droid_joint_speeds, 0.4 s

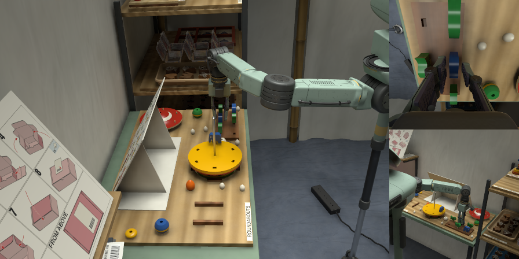R joints -12 100 92 88 80 88 25, 704 -302 75, 0 0 -100, 98 -18 0, 30. Torso joints 608. Base. Camera 935 1151 916, -7 -85 -53, -99 12 -6

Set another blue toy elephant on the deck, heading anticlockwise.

[0.00, -0.03, 0.03, 0.01, 0.03, -0.03, 0.00, 0.75, 0.000, 0.000, 0.000, 0.000]
